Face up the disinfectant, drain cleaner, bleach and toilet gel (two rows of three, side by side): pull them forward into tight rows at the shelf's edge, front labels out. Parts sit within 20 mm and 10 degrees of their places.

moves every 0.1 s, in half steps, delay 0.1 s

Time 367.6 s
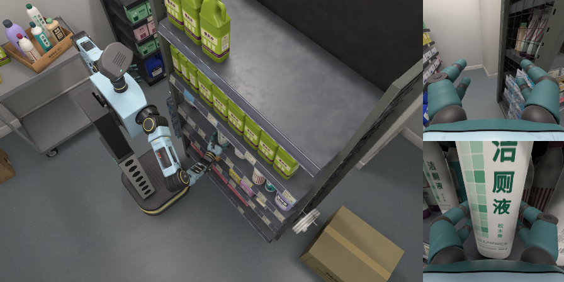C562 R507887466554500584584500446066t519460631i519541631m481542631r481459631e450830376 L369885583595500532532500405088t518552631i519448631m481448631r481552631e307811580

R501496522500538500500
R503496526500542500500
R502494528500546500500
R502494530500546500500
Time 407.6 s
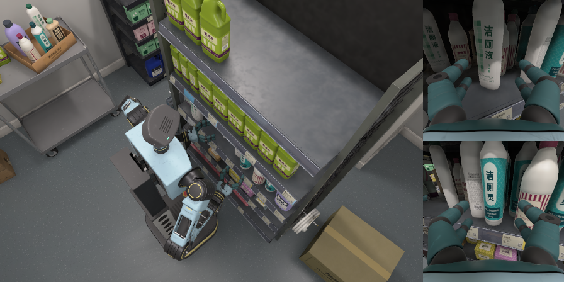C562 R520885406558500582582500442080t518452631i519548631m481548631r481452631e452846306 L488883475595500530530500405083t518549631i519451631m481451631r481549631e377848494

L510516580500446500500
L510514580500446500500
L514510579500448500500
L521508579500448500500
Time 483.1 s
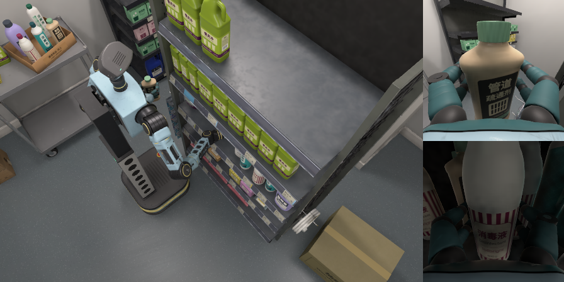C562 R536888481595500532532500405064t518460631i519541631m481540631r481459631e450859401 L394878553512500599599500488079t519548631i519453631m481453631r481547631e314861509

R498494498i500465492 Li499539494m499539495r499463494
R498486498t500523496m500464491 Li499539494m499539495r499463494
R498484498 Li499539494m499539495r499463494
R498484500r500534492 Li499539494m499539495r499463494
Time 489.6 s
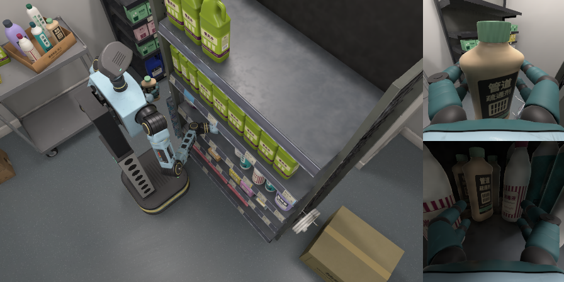C562 R520887484599500510510500401089t519448631i519553631m481553631r481448631e437868409 L394878553512500599599500488079t519548631i519453631m481453631r481547631e314861509

R543498471500542500500 Li498539495m498540495r498463494
R536498476500536500500 Li498539495m498539495r498463494
R527498482500528500500 Li498539495m498539495r498463494
R518500486500520500500 Li498539494m498540494r498463494
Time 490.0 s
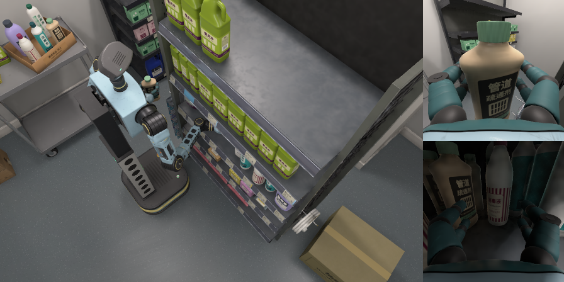C562 R527887479599500487487500401089t519448631i519553631m481553631r481448631e437872419 L394878553512500599599500488079t519548631i519453631m481453631r481547631e314861509

Li498539494m498540494r498463494
R503498495 Li498539495m498540495r498463494
Re508500498 Li498539495m498539495r498463494
Li498539495m498539495r498463494
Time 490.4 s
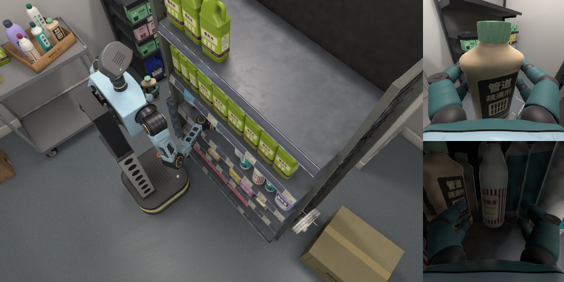C562 R529887477598500481481500402089t519448631i519553631m481553631r481448631e437873423 L394878553512500599599500488079t519548631i519453631m481453631r481547631e314861509

Li498539494m498540494r498463494
Li498539494m498540494r498463494
R502500500 Li498539495m498540495r498463494
R514500497502500500500 Li498539495m498539495r498463494
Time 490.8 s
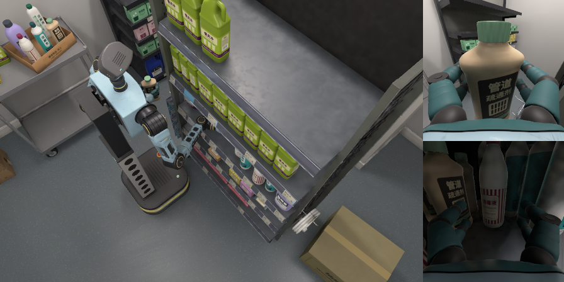C562 R529887477598500481481500402089t519448631i519553631m481553631r481448631e438873422 L394878553512500599599500488079t519548631i519453631m481453631r481547631e314862509

R527498492 Li498539495m498540495r498463494
R549498488 Li498539494m498540494r498463494
R566498484 Li498539494m498540494r498463494
R580500481 Li498539495m498540495r498463494
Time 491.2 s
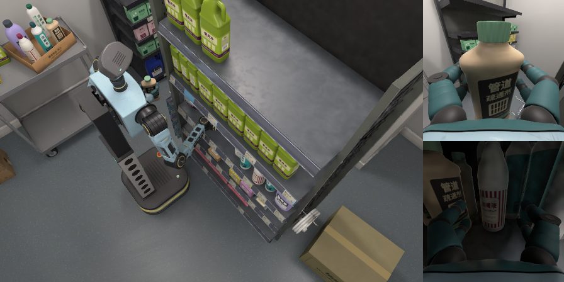C562 R534887476598500481481500402089t519448631i519553631m481553631r481448631e440872423 L394878553512500599599500488079t519548631i519453631m481453631r481547631e314862509

R586498480 Li498539495m498539495r498463494
R580498483 Li498539495m498540495r498463494
R571498485 Li498539494m498540494r498463494
R557498490 Li498539494m498540494r498463494
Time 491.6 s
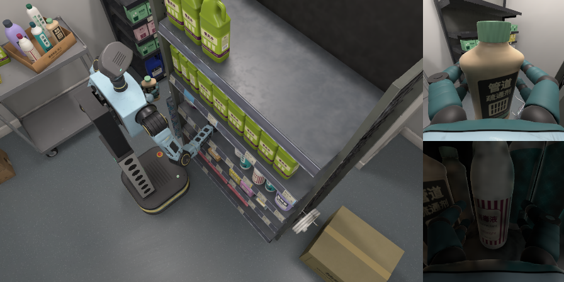C562 R547888474598499481481500402089t519448631i519553631m481553631r481448631e447871425 L394878553512500599599500488079t519548631i519453631m481453631r481547631e314862509

R543498493 Li498539495m498540495r498463494
R526498497 Li498539495m498539495r498463494
R512498498 Li498539495m498540495r498463494
Li498539494m498540494r498463494
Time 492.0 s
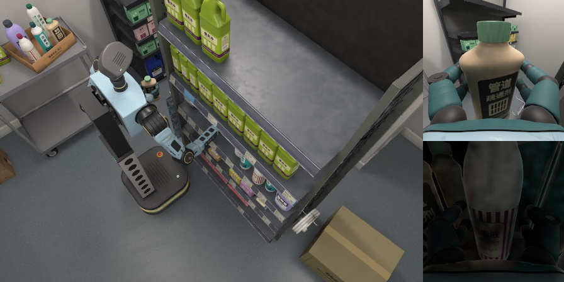C562 R554888473598500481481500402089t519448631i519553631m481553631r481448631e451870427 L394878553512500599599500488079t519548631i519453631m481453631r481547631e314862509

Rt500506500i500495500m500495500r500506500 Li498539494m498540494r498463494
Rt500512500i500488500m500489500r500512500 Li498539495m498540495r498463494
Rt500512500m500489500r500512500 Li498539495m498539495r498463494
Rt500512500i500489500m500489500r500512500 Li498539495m498540495r498463494
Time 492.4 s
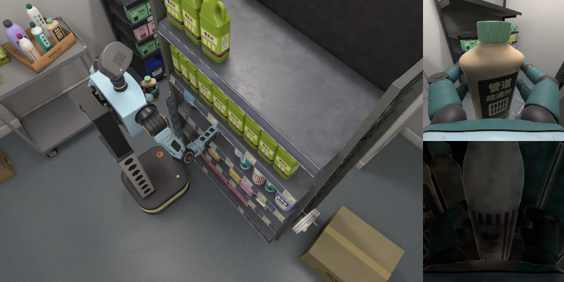C562 R555887473598500481481500402075t519455631i519546631m481546631r481454631e451870427 L394878553512500599599500488079t519548631i519453631m481453631r481547631e314862509

Rt500505500i500490500m500489500r500505500 Li498539494m498540494r498463494
Rt500501500i500499500m500499500r500501500 Li498539494m498540494r498463494
Rt500509499i500485499m500485499r500515499 Li498539495m498540495r498463494
Rt500520497i500471495m500471495r500530495 Li498539495m498539495r498463494
Rt500527494i500461490m500461490r500539489 Li498539495m498540495r498463494
R496492501 Li498539494m498540494r498463494
R496484499t500525495 Li498539494m498540494r498463494
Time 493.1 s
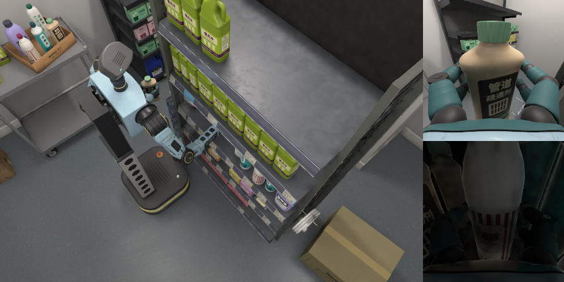C562 R555887473598500481481500402063t519461631i519541631m481541631r481461631e451870427 L394878553512500599599500488079t519548631i519453631m481453631r481547631e314862509

Rr500537490 Li498539495m498540495r498463494
R498484498 Li498539495m498539495r498463494
Li498539495m498540495r498463494
Li498539494m498540494r498463494
